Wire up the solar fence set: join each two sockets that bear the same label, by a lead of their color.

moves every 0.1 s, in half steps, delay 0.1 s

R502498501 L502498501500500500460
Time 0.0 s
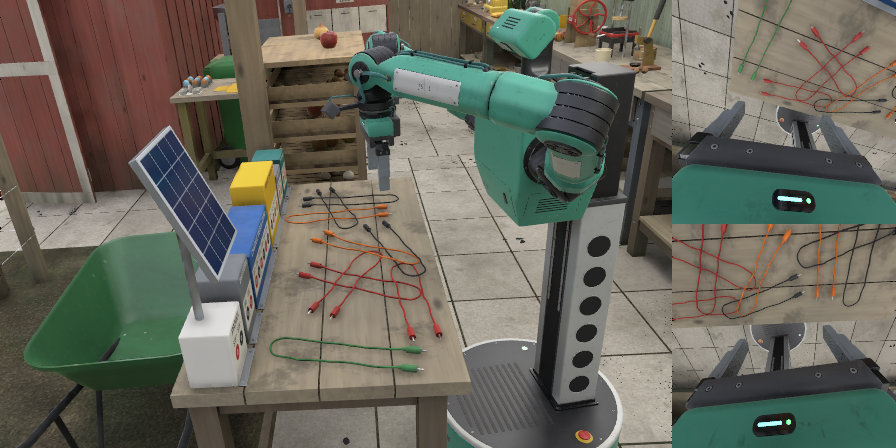C526 R528614622500600500489500599110e534574714 L514607515501600500489500599110e588565459

L496508505500500500460
L488524511499498502468
L477544520499490504500
L467560525499480508500
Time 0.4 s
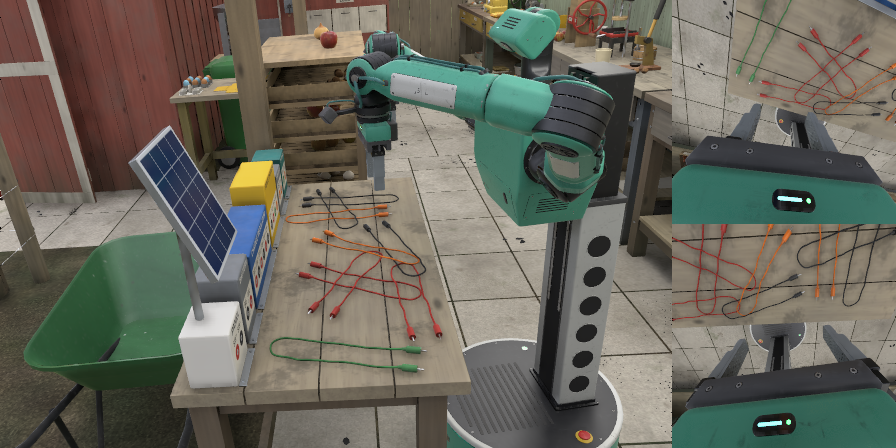C526 R528614622500600500489500599110e534574713 L512611516500600500488500599066e587565459

L460566527498474512500e470500515
L460566527497470516500
L462566527495466515500
L462566525495466515500
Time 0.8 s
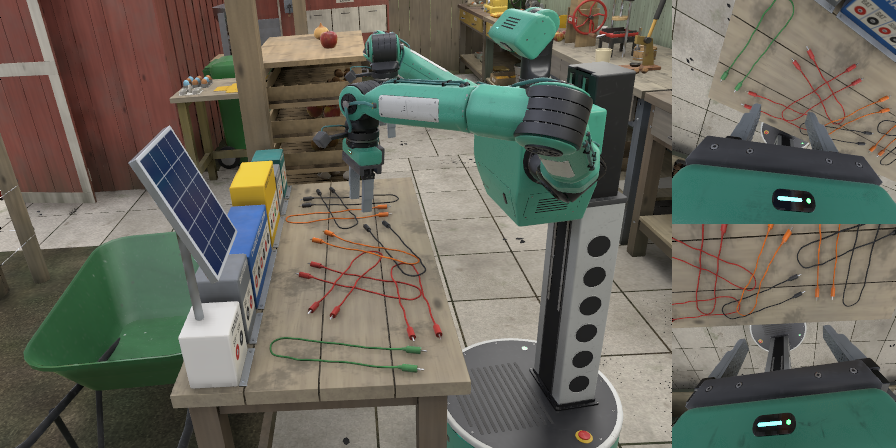C526 R528614622501600500489500599110e534574713 L503625521491600497468500595066e580566462

L460566525493466515500e449516521
L461566523493466515500e443520526
R502500501 L460566525493468515500e444510536
L461564523491468514500e442508542
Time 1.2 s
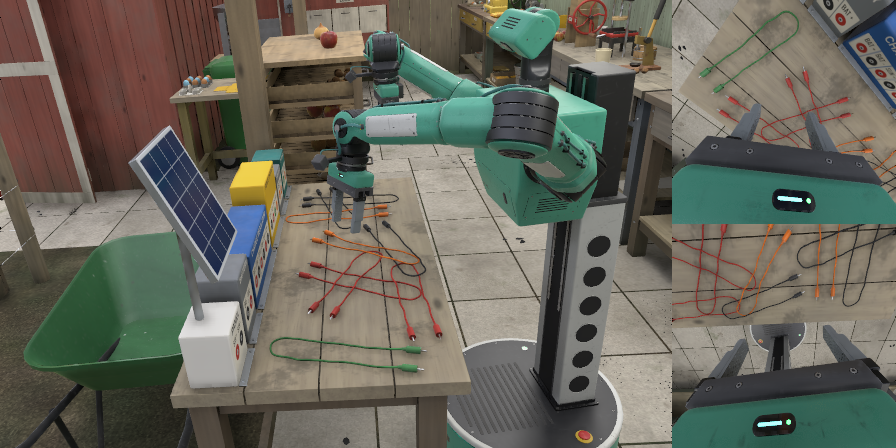C526 R527614622500600500489500599110e534574713 L495640526483598489445500584066e570568467

L463564524489466513500e434526539
L463564524490466511500e433530543
L463566522490466511500
L463566522490466511500
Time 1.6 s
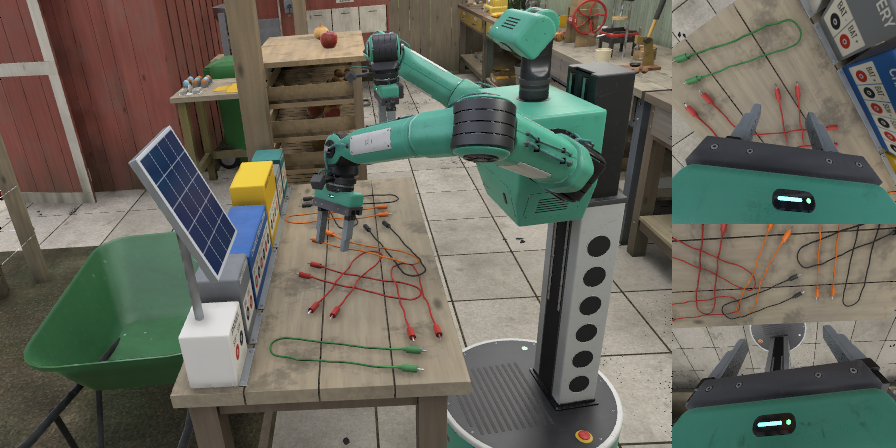C526 R528614622500600500489500599110e534574714 L486655531480595477426501568066e557572476

L463568522488468511500e433548550
L464570520489470509500
L468568513492478506500
L477556505494488504500
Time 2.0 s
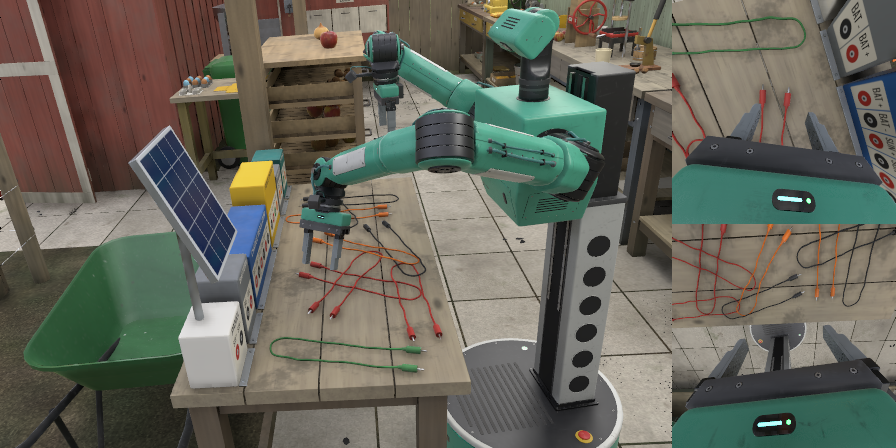C526 R528614622500600500489500599110e534574714 L479668535480592465414500551066e543580487

L487540500
L493524496
L497510495
hold
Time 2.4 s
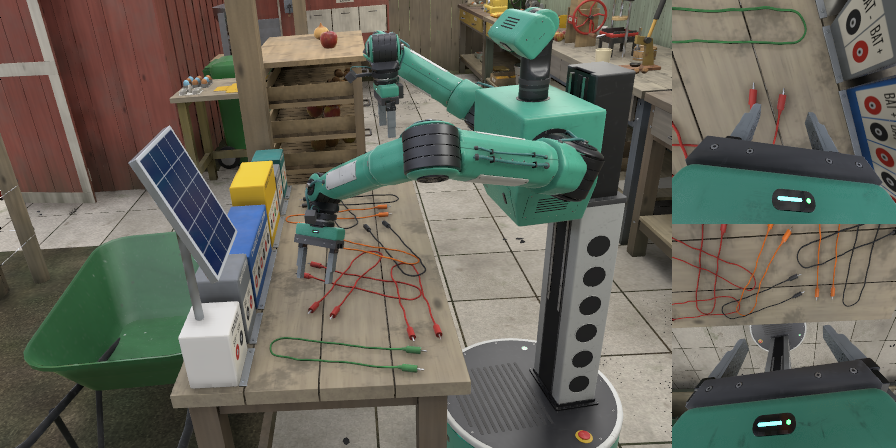C526 R528614622500600500489500599110e534574714 L475678536481590462411500546066e538586491

L503500499
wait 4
L504496499
hold
hold
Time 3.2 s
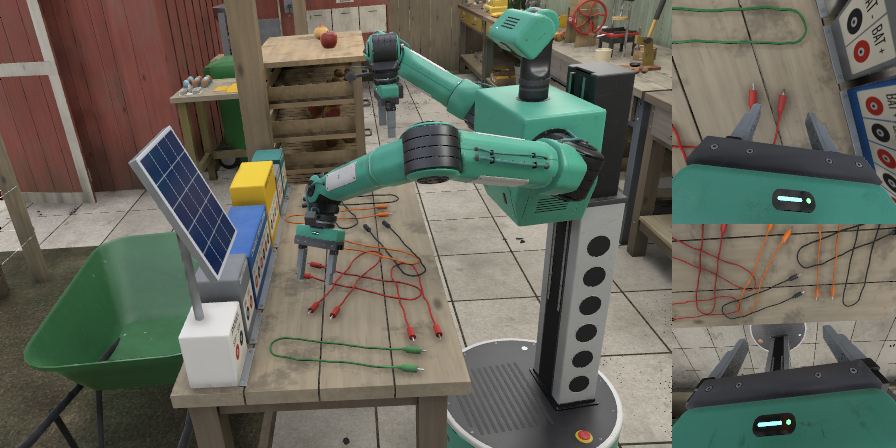C526 R528614622501600500489501599110e534574714 L475678535480590462411500546066e538586491

L503500499500500500460
L503518497e494526494
L502540494e489550488
L498558487500502500500e489554490
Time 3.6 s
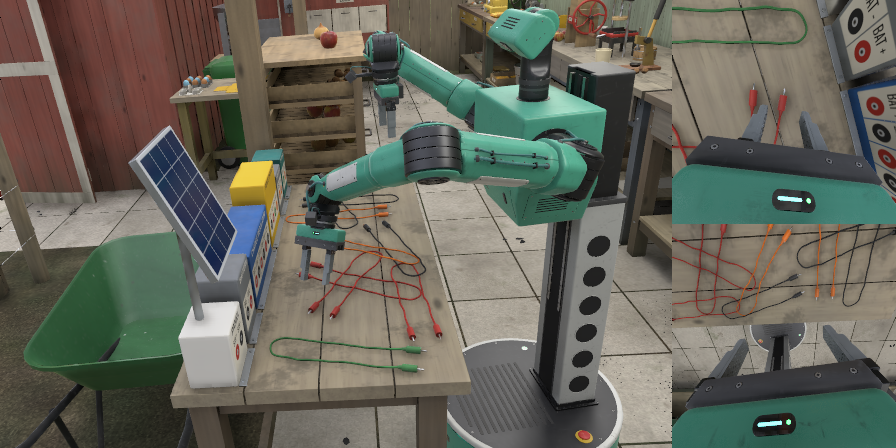C526 R528614622500600499489501599110e534574714 L475679535480590462411500546036e538588490

L496564482e489546496
L495552484502502501500e492532497
L497534489
L500514494
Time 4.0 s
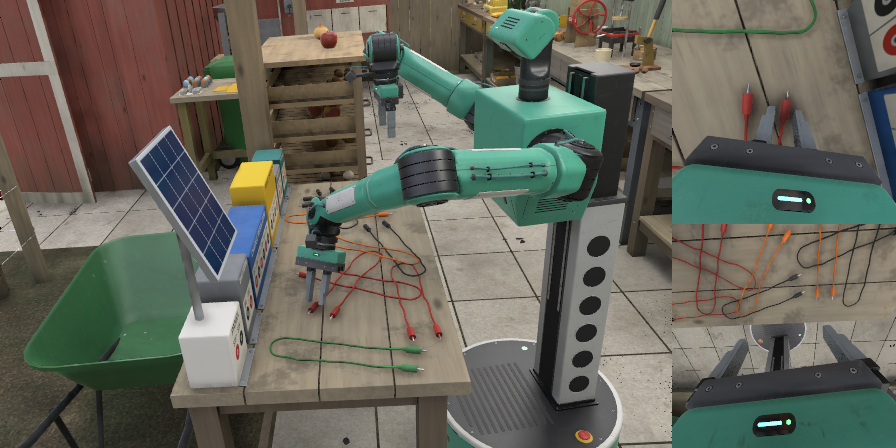C526 R527614622501600500489501599110e534574714 L474692532480591463412500547026e536597488

hold
hold
L500498500500500500474
hold
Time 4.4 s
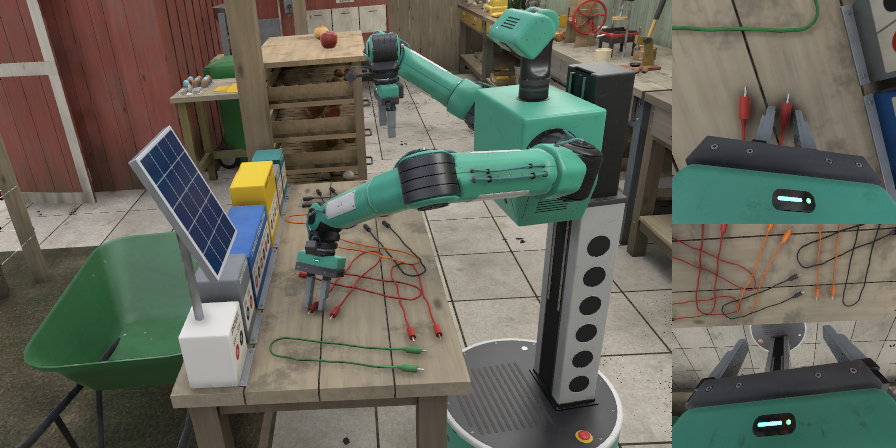C526 R528614622500600500489501599110e534574714 L474694531480591463412500547026e536598488

L502498501
hold
L502486501
L502468501
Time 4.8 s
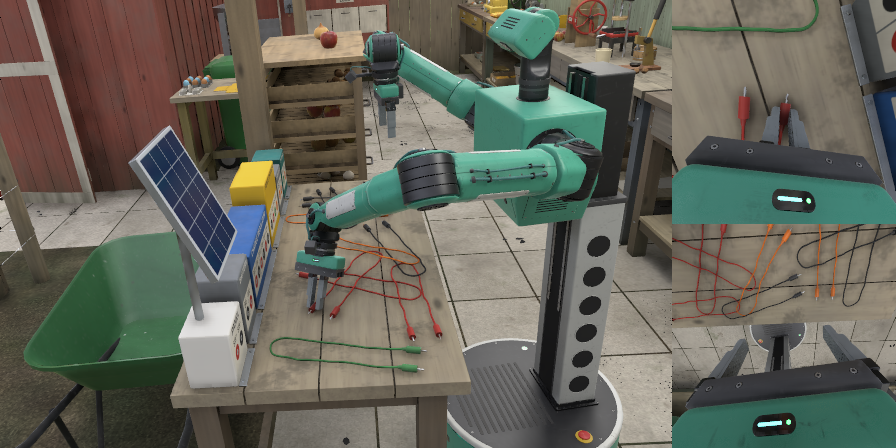C526 R528614622501600500489501599110e534574714 L474694531480591463412500547013e536598488

L502456501500508500500
L501456503500518500500
L499460504500528500500
L498466506498534499500e515478486
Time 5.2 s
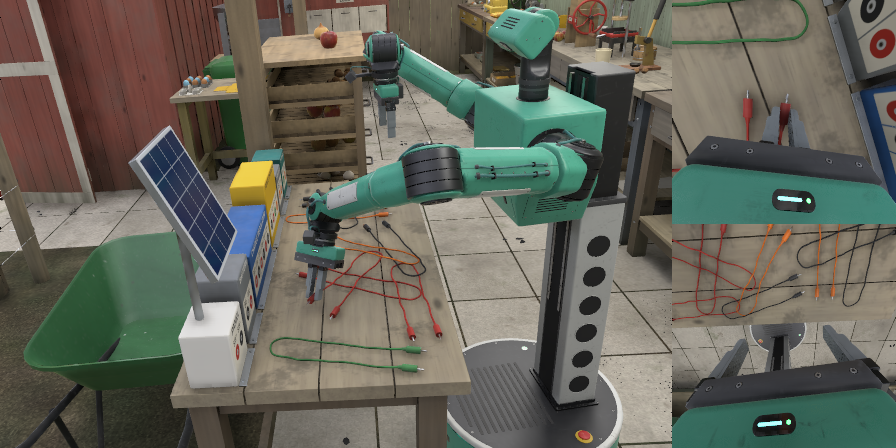C526 R528614622501600500489501599110e534574714 L474687532478591465415500553013e538594486

L497468509500538500500e515480488
L496470511500538500500e515484486
L495474515500538500500
L494482523500538500500
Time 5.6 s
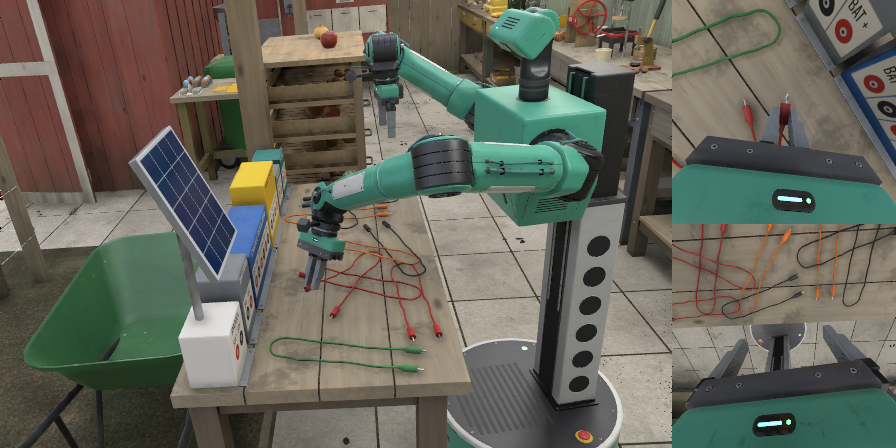C526 R528614622501600500489501599110e534575714 L473680534469591472432500574013e542590483

L491488528500538500500
L486496529500538500500
L481500525500538500500e495506503
L477504520500538500500e496508501
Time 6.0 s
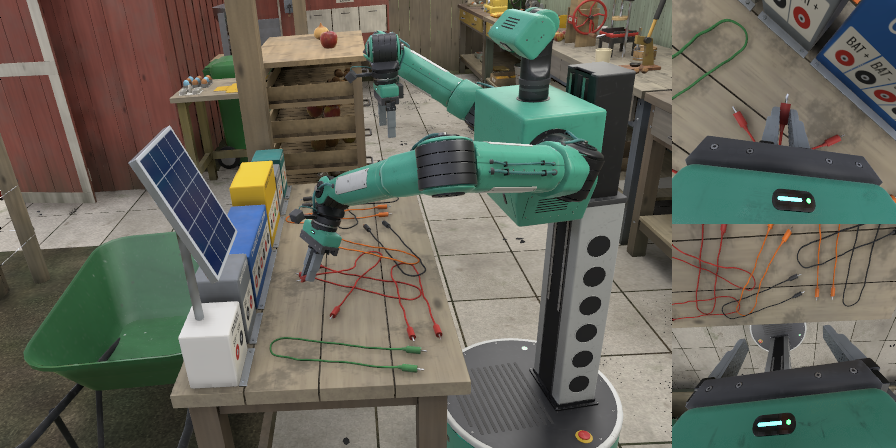C526 R528614622501600500489501599110e534574714 L470678539463591481456500590013e543590481

L474504515500538500500e496514499
L474506508500538500500e497518497
L473504506500536500500
L473504504502532501500
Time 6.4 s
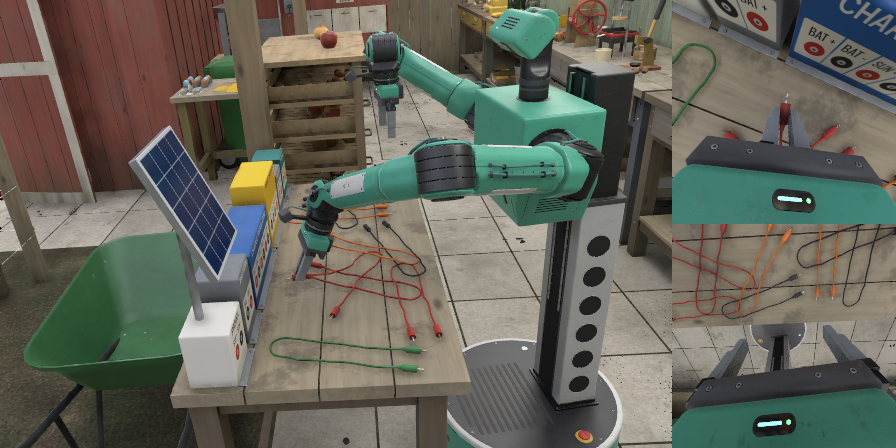C526 R528614622501600500489501599110e534574714 L464679542459591493483500598013e543592481

L469504505501526503500
L461504504499516502500
L461500504
L472500501
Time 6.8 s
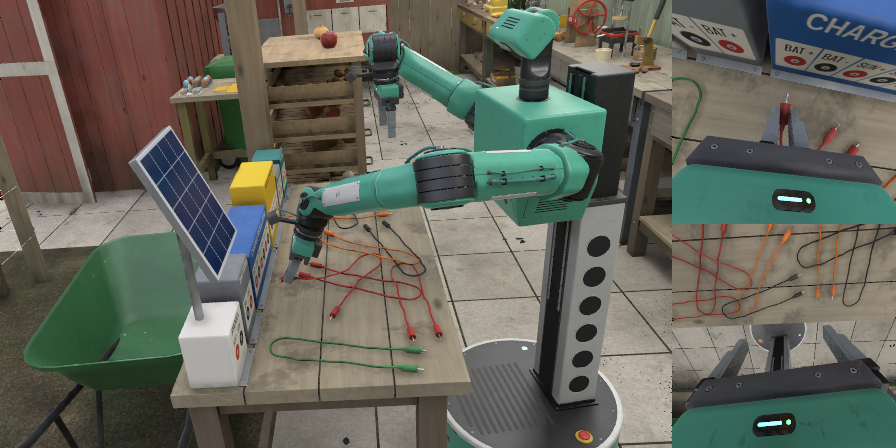C526 R528614622500600500489500599110e534574714 L457680543458591501502500600013e541595481

L485498499500500500500
hold
hold
hold
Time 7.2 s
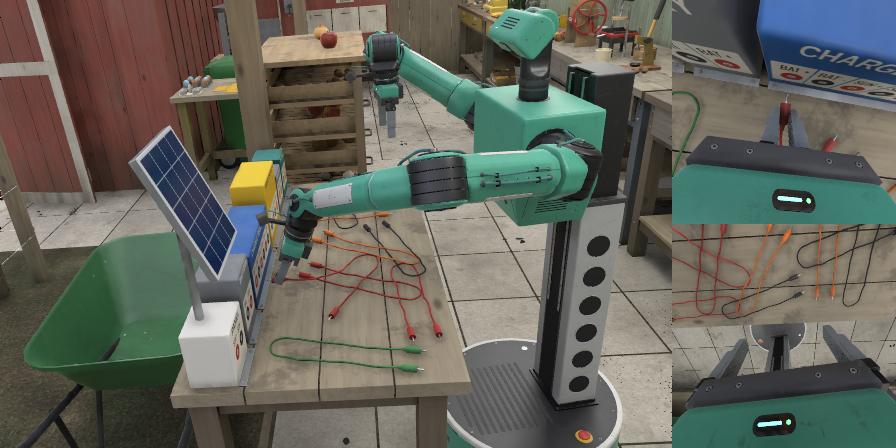C526 R527614622501600500489501599110e534574714 L453680543458591501502500600013e540597483

hold
hold
L500498500
L491500501
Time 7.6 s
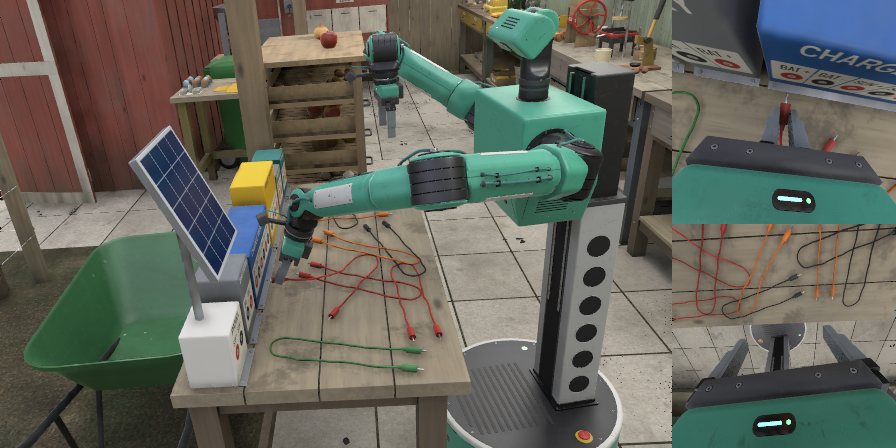C526 R528614622501600500489501599110e534574714 L453680543458591501502500600013e540597483

L482500503
L480500504
L480500502
L483498501
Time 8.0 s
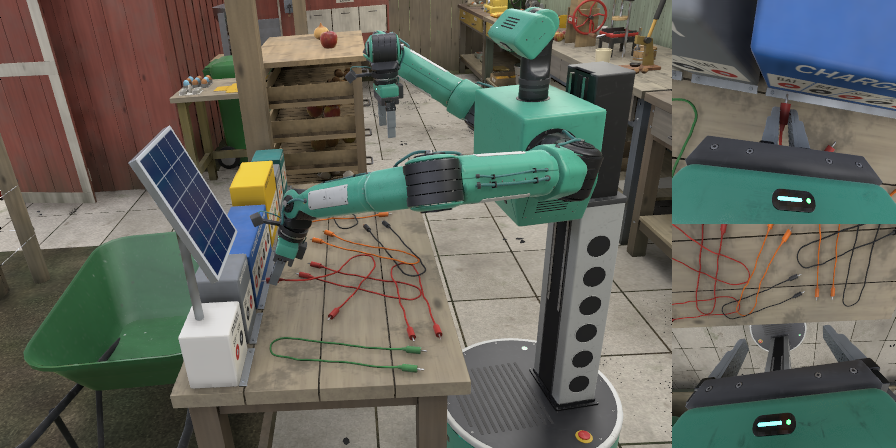C526 R528614622501600500489500599110e534574714 L449681544458591501502500600013e538598485

L485498501
L485498501
L485498499
L485498501
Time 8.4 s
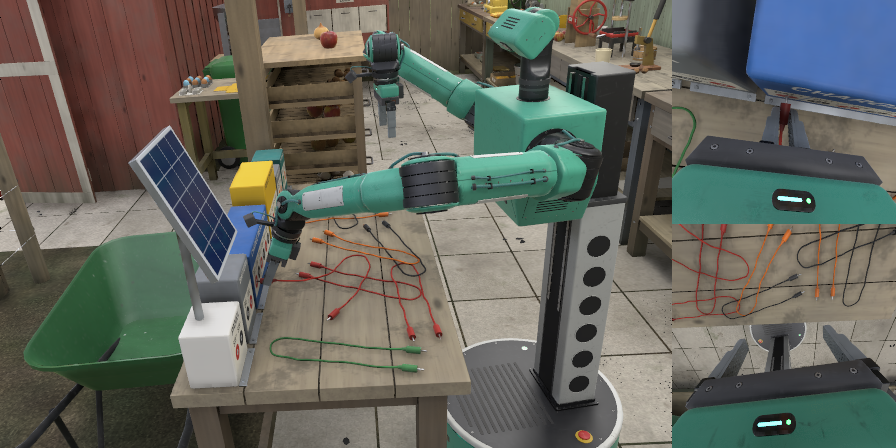C526 R528614622500600500489500599110e534574714 L445681544458591501502500600013e536600487

L483498501
L481498500
L479498501
L483498501
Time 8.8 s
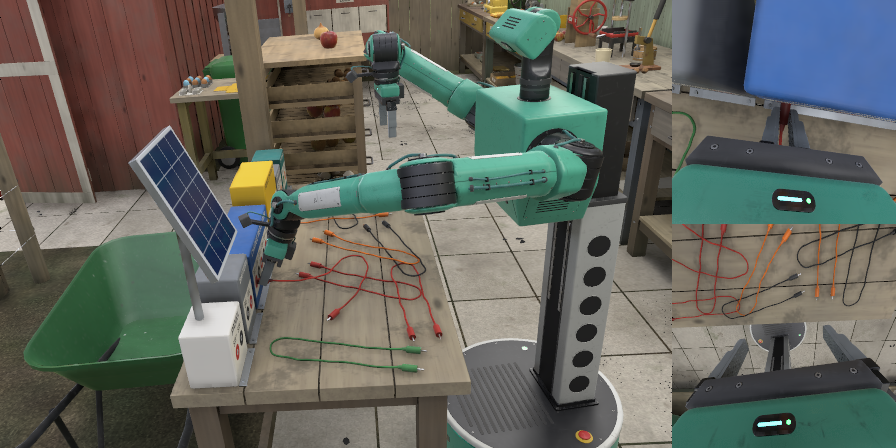C526 R528614622500600500489500599110e534574713 L443681544459591501502500600013e535601489

hold
hold
L496498499
L504498499
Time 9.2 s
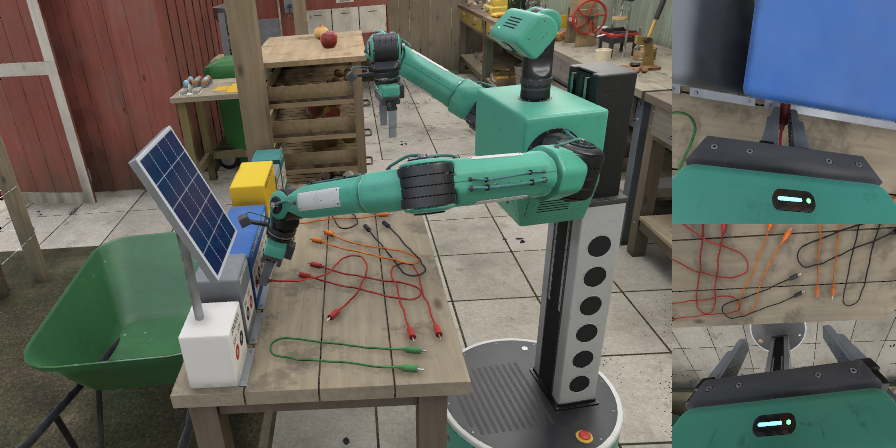C526 R528614622500600500489500599110e534575713 L443681544460592501502500600013e535602489

L506498500
hold
hold
L504498501500502500500
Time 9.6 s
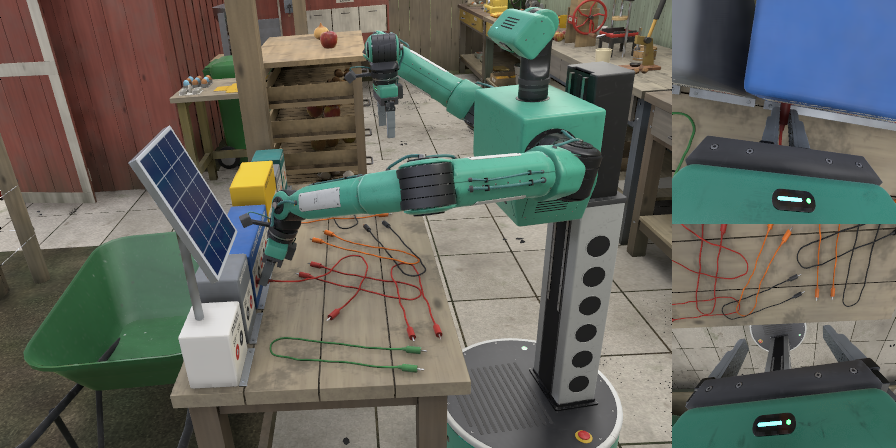C526 R527614622501600500489500599110e534574714 L443681544458591501502500600013e535601488

hold
hold
hold
L506498502500500500517
hold
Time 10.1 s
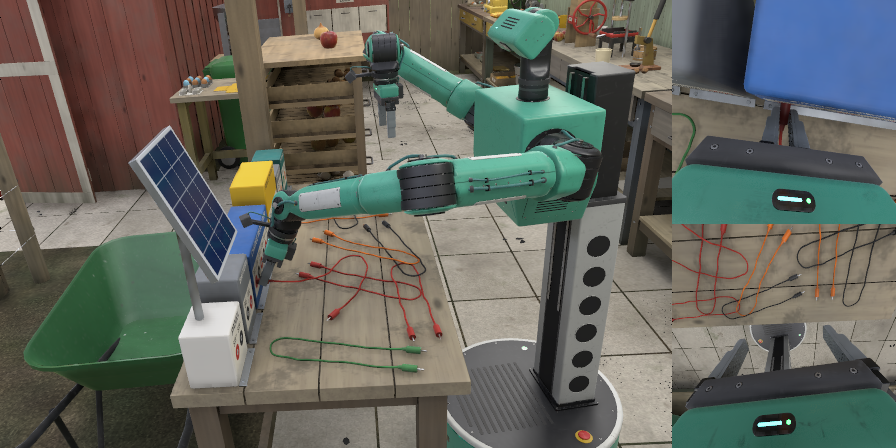C526 R527614622501600500489501599110e534574714 L443681544458591501503500600013e536601488

hold
hold
L507488498
L520474496
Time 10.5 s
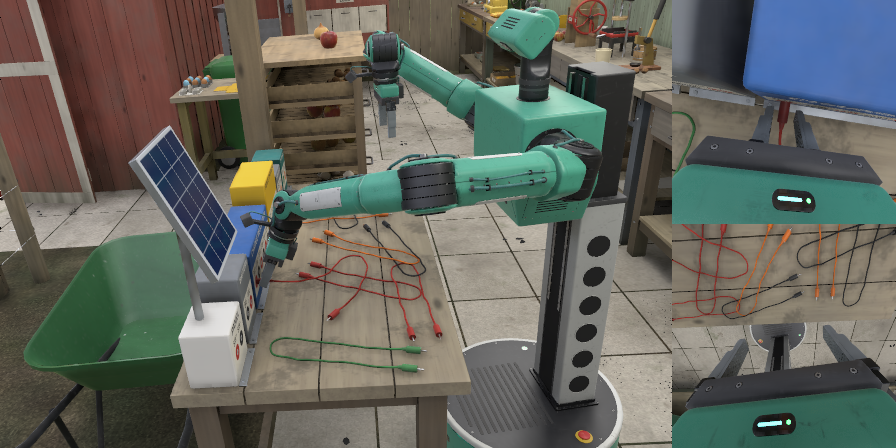C526 R528614622500600500489501599110e534574714 L443681544458591501503500600030e536601488

L538466494500496500500
L555470487502486501500e523470474
L561478482500476500536e521468480
L557486481500468500500e517474487
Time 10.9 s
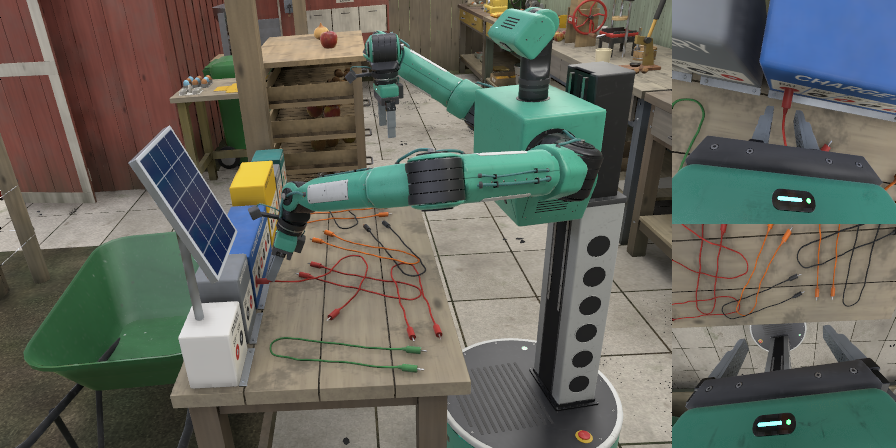C526 R528614622501600500489501599110e534574714 L450676543458591500498500600030e540596483

L552492483500464500500
L548496482500462500500
L548498482500462500500
L552498483500460500500
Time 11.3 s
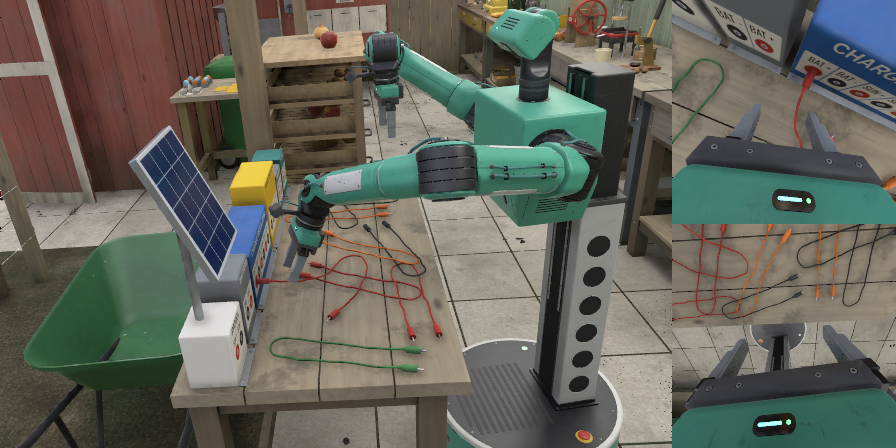C526 R527614622501600500489501599110e534575714 L461674539459591489473500596066e543591480

L552498483500460500500e504486499
L552498483501462498500e504486499
L550498483501462498500e505490497
L552502481500460500500e505494497
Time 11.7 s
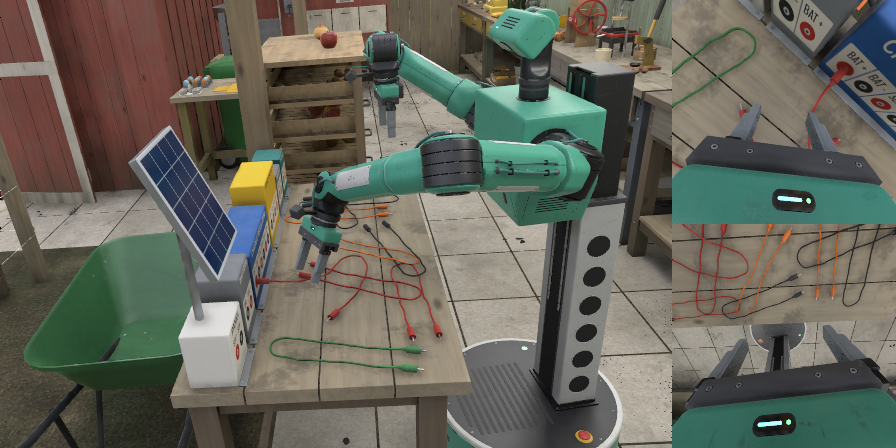C526 R528614622500600500489500599110e534574714 L472673535464591478447500585066e545588479

L551502481500460500500
L551502481500462500500
L549508480500468500500
L545516479500476500500
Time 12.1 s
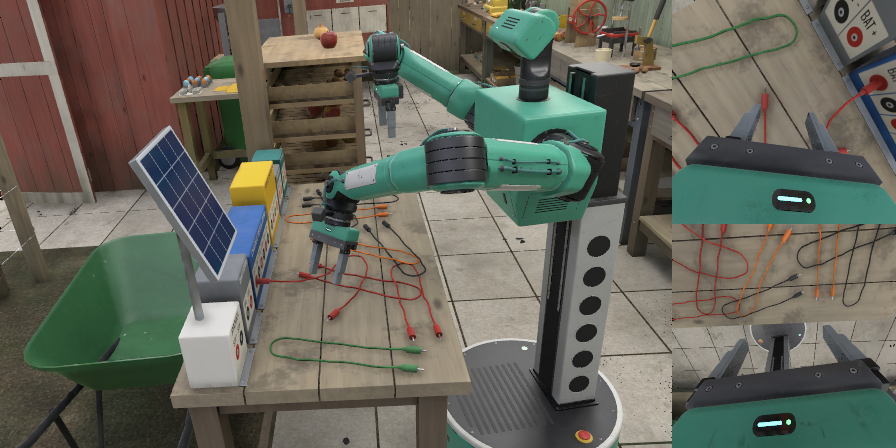C526 R528614622501600500489501599110e534574714 L483674531472591469425500566066e547587478

L532520481500486500500
L513518487
L502512494
hold
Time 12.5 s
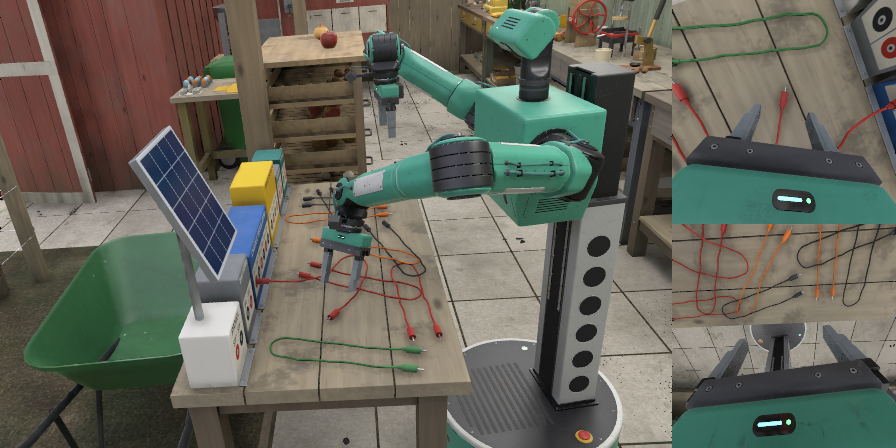C526 R528614622500600500489500599110e534574714 L489678527476591466417499556066e548588475

L502500501
hold
hold
L497518495500500500460e491508508
L495540490e487518508
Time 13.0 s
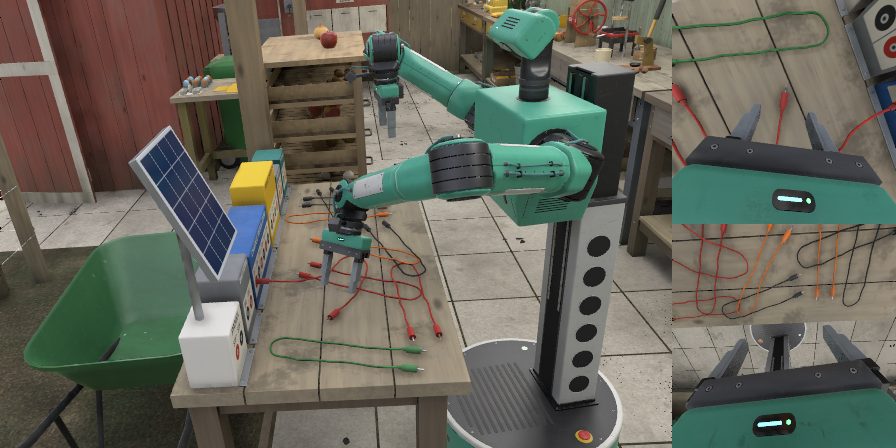C526 R528614622501600500489500599110e534574714 L489679527476591465418500557066e548589475

L492556485498502499500e485540501
L489558482e489564490
L491550482
L494532487
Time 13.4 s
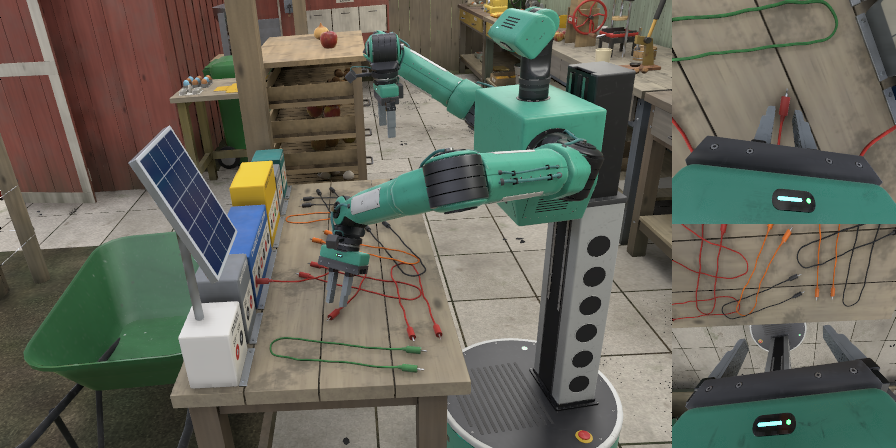C526 R527614622501600500489501599110e534574714 L487690524476591465418501557026e546596474

L497514495
hold
hold
L500500500500500500474
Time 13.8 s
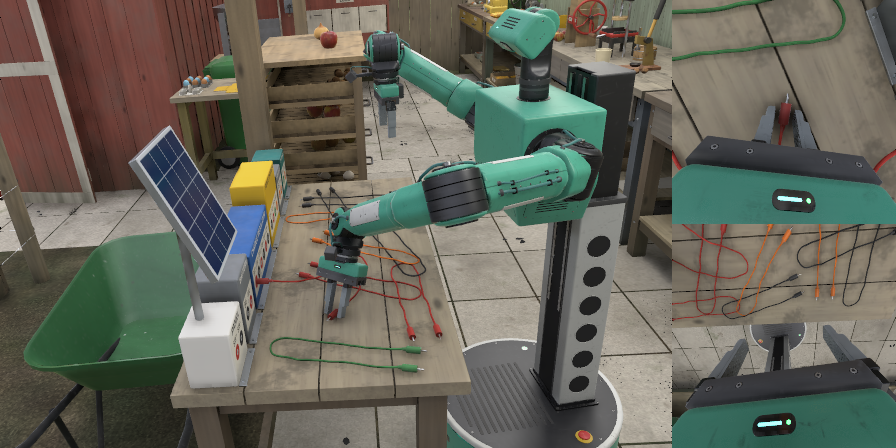C526 R528614622500600500489501599110e534574714 L486694523476590465418500557026e546600474

hold
hold
L503500499
L503496499
L503480499
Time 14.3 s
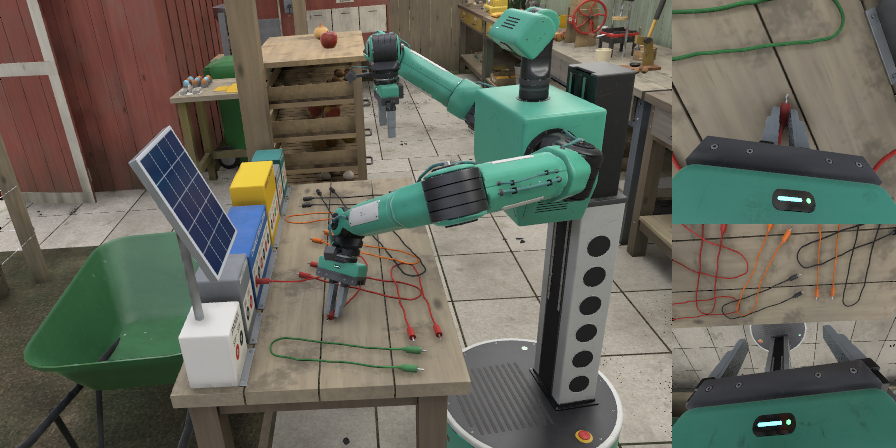C526 R528614622501600500489501599110e534574714 L485694523476591465418500557013e546600474

L502458501500502500500
L502442501500514500500
L499438502500526500500
L495442503500534500500e525470483
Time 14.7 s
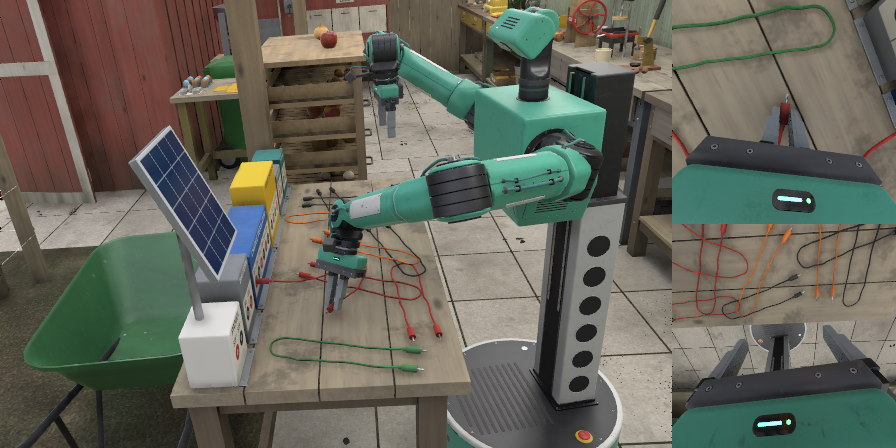C526 R527614622501600500489500599110e534574714 L485689523475591465419500559013e548597472

L489448501500536500500e525474483
L482456498500538500500e522482484
L472462495500538500500
L462474494500538500500
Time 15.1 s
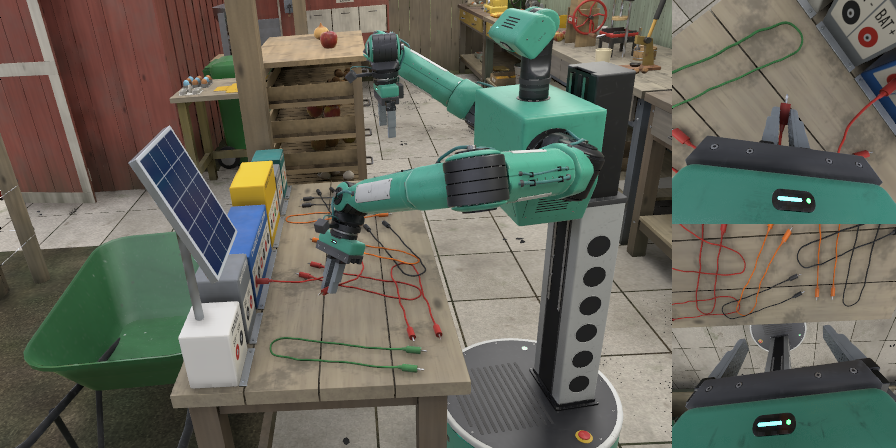C526 R528614622501600500489500599110e534574714 L483676523467591474439500579013e554591468

L456490492500540500500
L454502493500540500500
L453506495500540500500
L454512498500538500500e493514502
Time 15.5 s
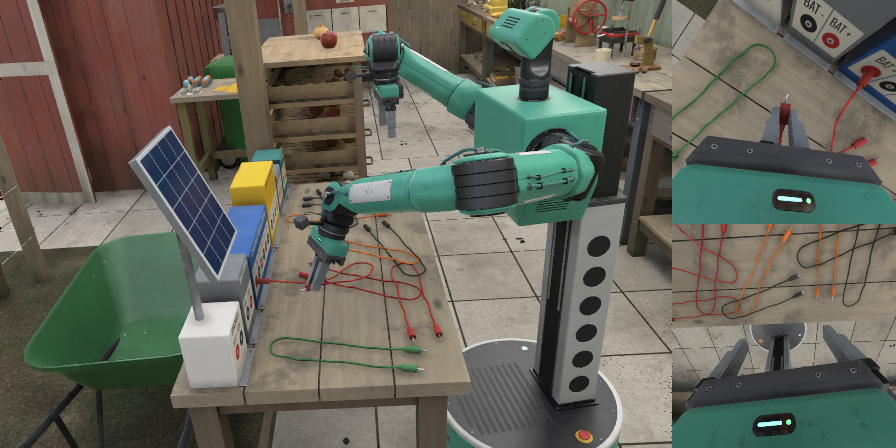C526 R528614622501600500489500599110e534574714 L473673521461591485465500593013e556593465

L458518501500538500500
L459522503499536502500
L458524505499532502500
L456522505500522500500
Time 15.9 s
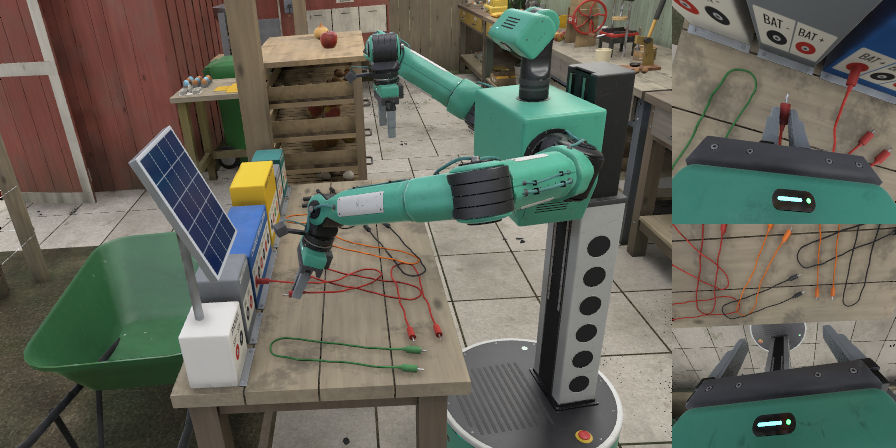C526 R528614622500600500489500599110e534574714 L463677521458591496492500600013e554596466

L453514503500512500500
L461506502e475510523
L478502503e484502518
R504498501 L491496501
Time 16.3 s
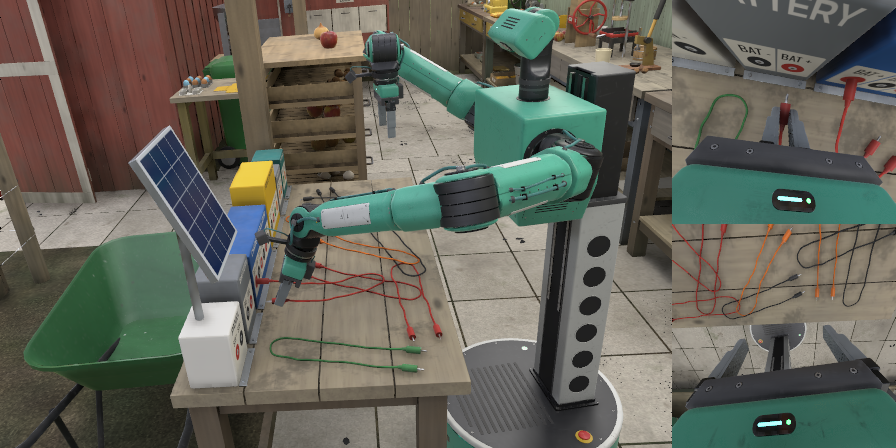C526 R527614622501600500489500599110e534574714 L454681521458591501503500600013e549600469

hold
hold
hold
L502498501
L493498502
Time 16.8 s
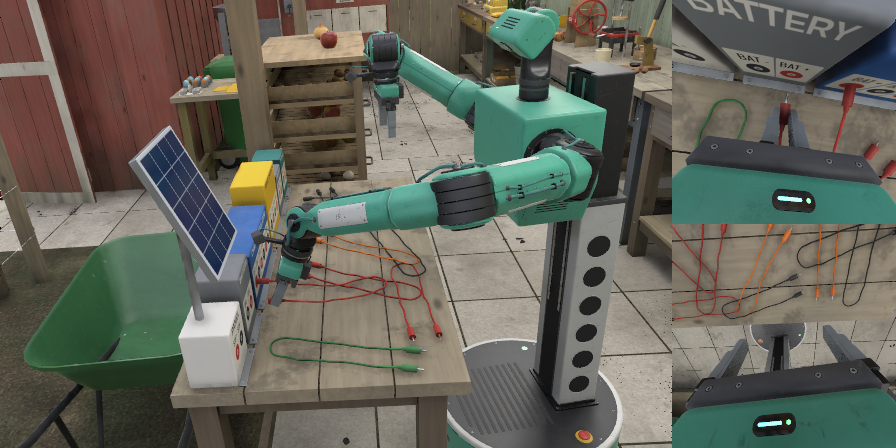C526 R528614622500600500489500599110e534574714 L452681521458591501503500600013e548600470

L482496503
L478496503
L477496501
L480498502
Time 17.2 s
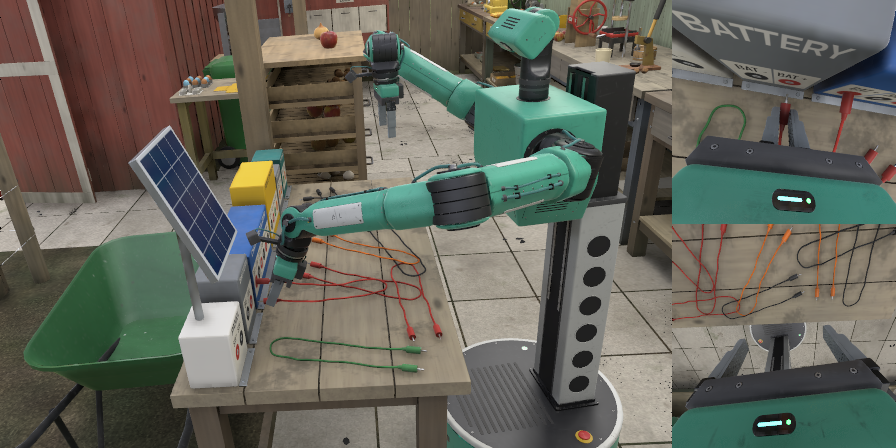C526 R528614622501600500489500599110e534574714 L449681522458591501503500600013e547601472

L485498501
L485498499
L485496499
L485496501
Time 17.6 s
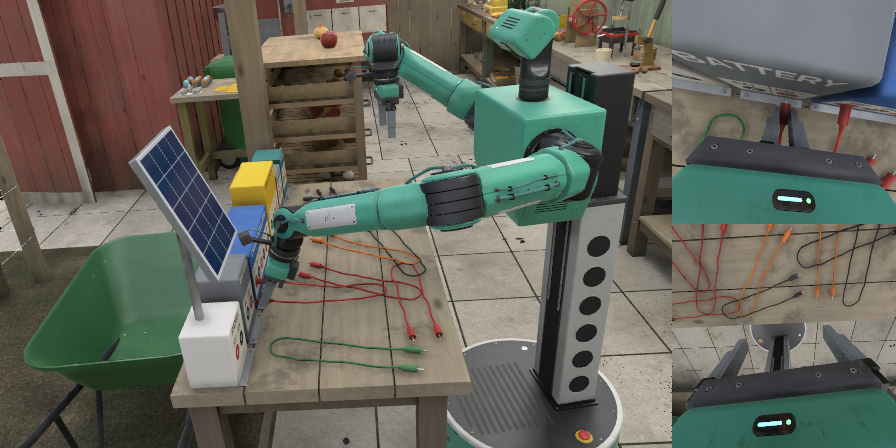C526 R528614622501600500489500599110e534574714 L445681522458591501503500600013e544602475

L483498501
L480498502
L477498501
hold
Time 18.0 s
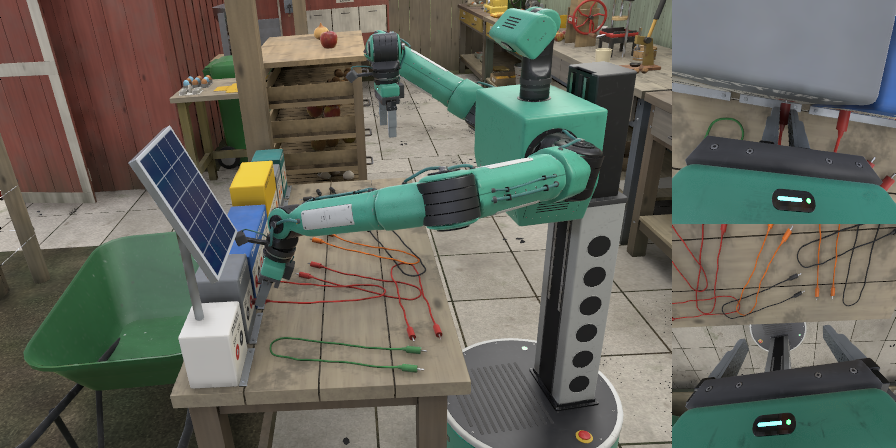C526 R528614622500600500489500599110e534574714 L443681522459591501503500600013e543603477

hold
L487498500
L496498499
L506498500
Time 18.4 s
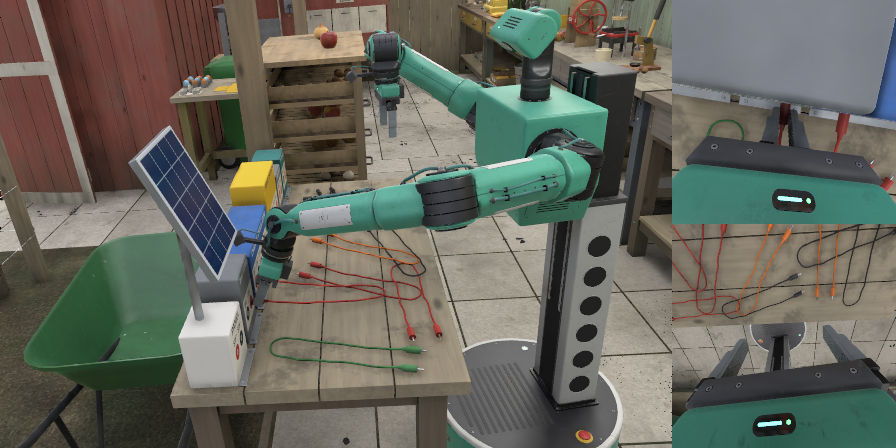C526 R528614622500600500489500599110e534574713 L442681522460592501503500600013e542604477

L508498501
hold
hold
hold
